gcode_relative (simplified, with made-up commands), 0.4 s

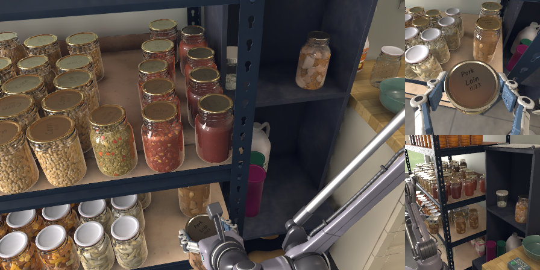R 420 328 187, 79 -32 -53, -39 -92 -1, 82. Camera 76 640 830, 58 -53 -62, -68 -73 -2

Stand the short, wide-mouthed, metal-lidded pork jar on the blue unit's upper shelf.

G91 G1 X-59.5 Y-52.5 Z40.8 A0.0 B-0.3 C-15.1 S72.2
